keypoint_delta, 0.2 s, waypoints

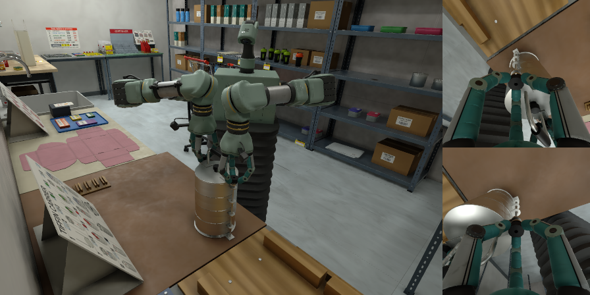R -50 413 790, 0 100 0, 22 0 98, 21, tips 0 -19 146, 16 9 146, -16 9 146. L 53 413 657, 0 100 0, -79 0 -62, 22, tips 0 18 146, 16 -10 146, -17 -10 146. Base. Camera 1499, 2 43 90, 100 -4 0

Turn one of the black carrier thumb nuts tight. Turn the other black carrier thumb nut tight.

R500499500501500515498500485t500511495i485492491m515491492 L500499499508501513491500486t500490495i485509492m514508492 B500500500
